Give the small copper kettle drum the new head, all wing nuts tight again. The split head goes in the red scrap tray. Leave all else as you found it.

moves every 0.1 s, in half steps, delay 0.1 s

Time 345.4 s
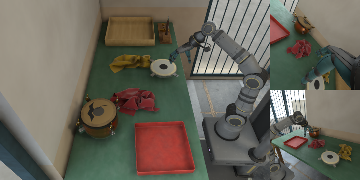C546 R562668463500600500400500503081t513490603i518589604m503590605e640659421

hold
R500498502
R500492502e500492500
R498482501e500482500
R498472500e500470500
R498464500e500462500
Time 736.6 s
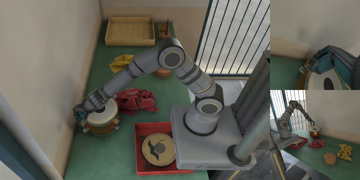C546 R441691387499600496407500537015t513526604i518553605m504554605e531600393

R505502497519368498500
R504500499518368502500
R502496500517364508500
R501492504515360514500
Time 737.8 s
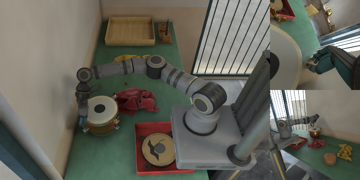C546 R441694388472596495514500401015t513526604i518553605m504554605e525645426

hold
hold
R500498500500508498500
R499498498500550492500
R497498495499596485500
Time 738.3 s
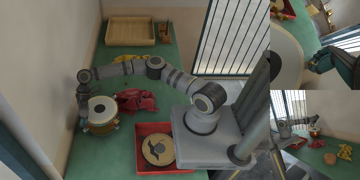C546 R441696388473596496514500401015t513526604i518553605m504554605e524646426

R496498493494630480500
R496498491491642479500
R493498494486642482500e519366463
R493500496483640486500
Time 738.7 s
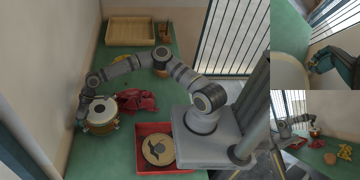C546 R440695388486599509449501414016t512525604i518553605m504554605e531634430

R494502499480636491500t501500501
R494498501479634495500
R493494504480632499500m500499500e482408331
R492488506481632504500t502502500
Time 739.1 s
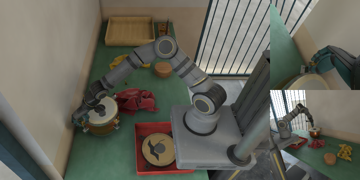C546 R440697387501600502401501489018t512523605i518553605m504555605e529606404

R494488509482636508500m499498500
R496490509483640512500t502503499e482500403
R498492508486644517500m499497499e475520424
R501496506489646520500m500497499e465536438
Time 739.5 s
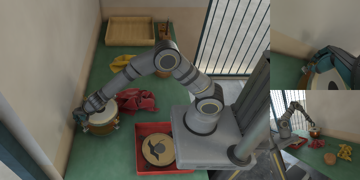C546 R439696388494599491425501566017t513524605i518553605m503555606e526604385

R503496505493646521500
R504498501497646522500
R504492499502618519500t501503499
R503484497504572511500m500498499
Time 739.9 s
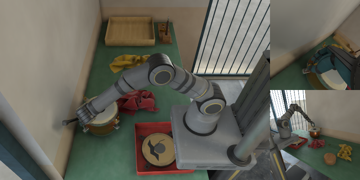C546 R439695389476597500503501600017t513524605i518553605m503553606e518614376

R500474500502504500500
R500472502500434490500m501498499
R500478502500384482500m501499499
R504488499505362479500t499499500m500501500e557428555
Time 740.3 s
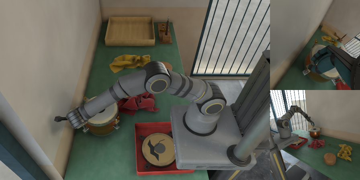C546 R438692389475597502509500600014t513526604i518553605m503552605e519612376

R507494497509358478500
R509498496513356480500t499498501m500502501
R509498496516358485500
R509502496517362490500
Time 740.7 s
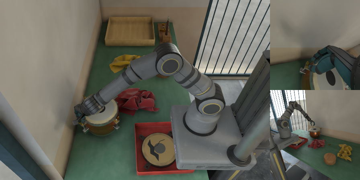C546 R440691388494600493423500564016t513525604i518553605m503553605e530600388

R507502496518366494500
R505502497519366498500
R504500499520364503500
R502496500519360508500e515632678
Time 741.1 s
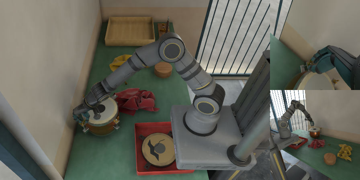C546 R442692387501600504401502486016t513525605i518553605m504554605e533606410

R499492506515358514500
R498492510512356517500
R497496512508356520500
R497500512505356522500
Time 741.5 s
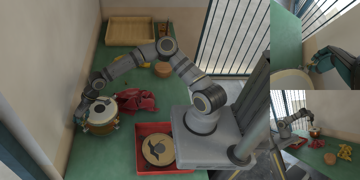C546 R442691387486598510446501416016t513525605i518553605m504554606e532632430

R498508510502370519500
R499526506499412512500
R500538500498474501500
R499530496498548491500e522496522
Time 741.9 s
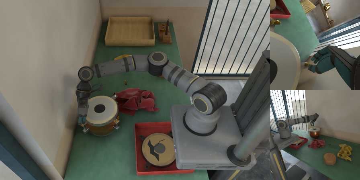C546 R441692388473596498510500401016t513525605i518553605m504554606e525643426

R497512495498604483500e545454537
R496500493495634478500e547414526
R496498493489642479500
R493500494486642482500
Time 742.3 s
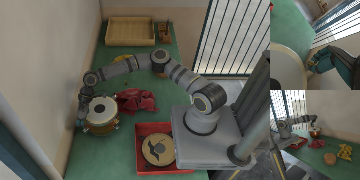C546 R440696388482598507465501406017t512524605i518553605m504554606e530638430

R495500497483640486500m499499499
R494500499480636491500t502502499e486358359
R493496503479634495500
R493492504479634501500
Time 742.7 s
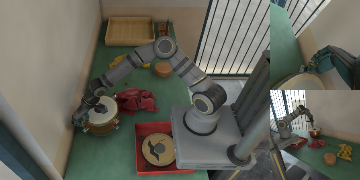C546 R440697387500600505404501473017t511524605i518553605m503554605e529608409

R492488506480634506500m500498500e487454345
R494488509481638510500e488482376
R496490509482642514500e481506407
R498492508486644517500
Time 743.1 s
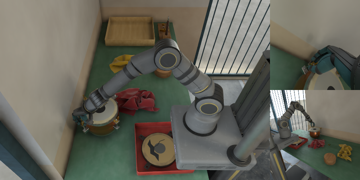C546 R439696387497600492414501552017t513525604i518553605m503555606e527603386

R501496506491646520500m501497499
R503498503495646521500t501502500
R504498501499644522500
R504498499500610516500m500498499
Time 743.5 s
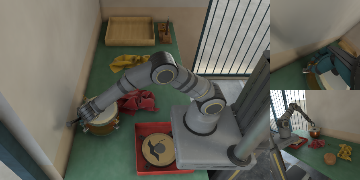C546 R439695388481598494475501597017t513524604i518553605m504553605e522608377

R502498499502562509500
hold
hold
R502498500500502500500
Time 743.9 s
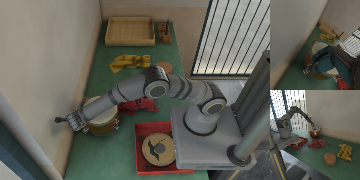C546 R439695389473596506523500597016t513525604i518553605m504553605e517617372

Rm499499499
hold
R500500500t501502500
hold
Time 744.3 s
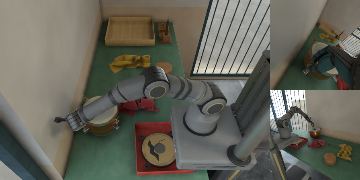C546 R439695389473596506524500597016t513525604i518553605m503554605e517617372

hold
Rm500498500
R500492500
R500482502
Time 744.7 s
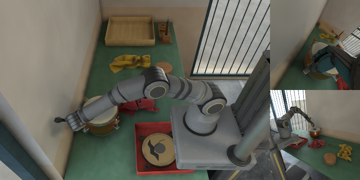C546 R439695388473596506524500597015t513526605i518553605m503554605e517617372

R500474502500474498500
R497472503500428490500t501500500m501498499e536440529
R501478502502384482500
R510488500503362478500t499499500m500501500
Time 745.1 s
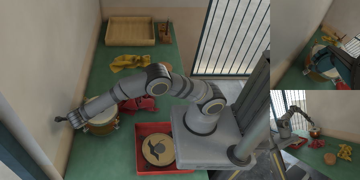C546 R438692388475597503508500600014t513526605i518553605m503552605e520612374

R519496496509356480500
R524498495513356480500
R522498495516358485500
R517500496517364488500
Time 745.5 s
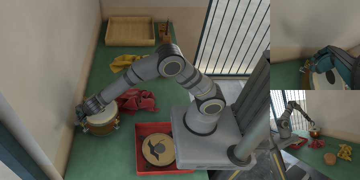C546 R441691387491599492430499572015t513526605i518553605m503553605e530600382

R513502497518366494500
R509504496519366498500
R504500499520364503500e516586693
R498494501519360508500
